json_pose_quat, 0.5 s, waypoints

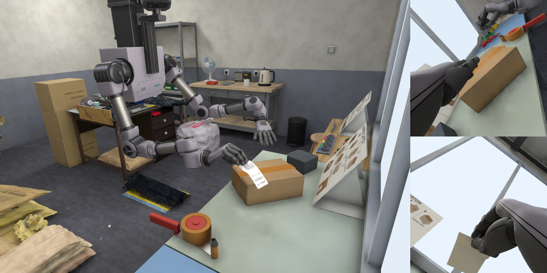R 645 -207 213, 93 -5 -37, 38 5 93, 0, tips 15 41 124, 21 53 125, 5 53 125, -11 49 121, -29 49 109. L 627 166 131, 11 -26 -96, -40 87 -28, 29, tips 55 -104 75, 30 -143 97, 5 -154 102, -20 -141 102, -45 -123 84. Base. Camera 884 -1051 646, -40 85 -35, 91 42 -3
{"right": {"position": [0.645, -0.207, 0.213], "rotation": [0.419, 0.582, 0.589, 0.372], "gripper": 0.000, "thumb": [0.015, 0.041, 0.124], "index": [0.021, 0.053, 0.125], "middle": [0.005, 0.053, 0.125], "ring": [-0.011, 0.049, 0.121], "little": [-0.029, 0.049, 0.109]}, "left": {"position": [0.627, 0.166, 0.131], "rotation": [0.029, -0.213, 0.967, -0.139], "gripper": 0.029, "thumb": [0.055, -0.104, 0.075], "index": [0.030, -0.143, 0.097], "middle": [0.005, -0.154, 0.102], "ring": [-0.020, -0.141, 0.102], "little": [-0.045, -0.123, 0.084]}, "base": [0.000, 0.000, 0.000]}

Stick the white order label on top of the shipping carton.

{"right": {"position": [0.674, -0.071, 0.221], "rotation": [0.263, 0.386, 0.784, 0.409], "thumb": [0.016, 0.049, 0.121], "index": [0.021, 0.047, 0.123], "middle": [0.005, 0.049, 0.124], "ring": [-0.011, 0.048, 0.121], "little": [-0.028, 0.049, 0.109]}, "left": {"position": [0.632, 0.166, 0.134], "rotation": [0.032, -0.213, 0.967, -0.139], "middle": [0.005, -0.153, 0.103], "ring": [-0.020, -0.144, 0.098], "little": [-0.044, -0.124, 0.084]}}
